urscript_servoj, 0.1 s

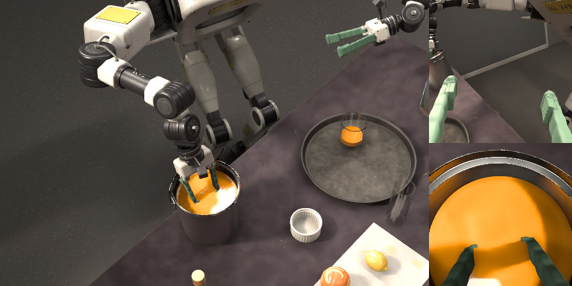R joints 149 42 -107 79 -73 6 -60, 757 -386 121, 38 5 -92, 14 -99 0, 42. L joints 84 67 -34 118 -48 54 -142, 455 200 204, -20 -96 -19, -86 26 -43, 124. Torso joints 308. Camera 1684 -681 1585, -59 21 -78, 42 91 -7
servoj([2.6058, 0.7384, -1.8605, 1.3828, -1.2750, 0.1086, -1.0429]) # right
rq_move(169) # right
servoj([1.4583, 1.1774, -0.5996, 2.0541, -0.8429, 0.9394, -2.4806]) # left
rq_move(0) # left
set_torso([0.308])

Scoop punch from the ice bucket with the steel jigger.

servoj([2.6282, 0.7274, -1.8533, 1.3659, -1.3018, 0.1252, -1.0497]) # right
rq_move(182) # right
